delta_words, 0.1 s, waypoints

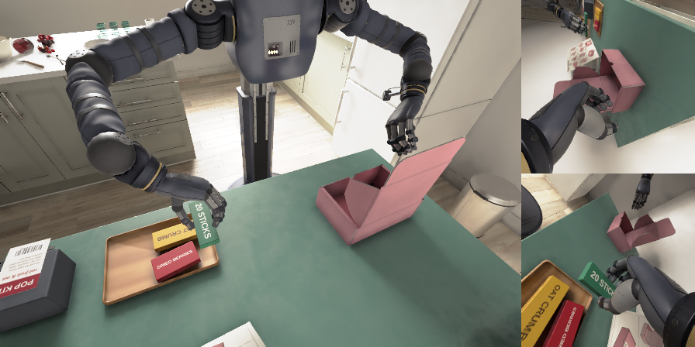R -128 450 317, 16 94 -30, 92 -3 39, 38, tips 15 21 124, 21 74 125, 4 74 125, -13 69 122, -27 71 110. L 412 432 547, 32 71 -63, 89 0 45, 33, tips 15 -23 125, 21 -71 125, 4 -71 125, -12 -72 121, -28 -73 109. Base. Camera 1419, 0 70 72, 100 0 0

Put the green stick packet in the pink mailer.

R right 90 away 30 cw 1 close 16t500508499i500496499m500496499l500500500 L left 1 tipaway 0 open 1t500500500i500500500m500500500r500500500l500500500 B500500501
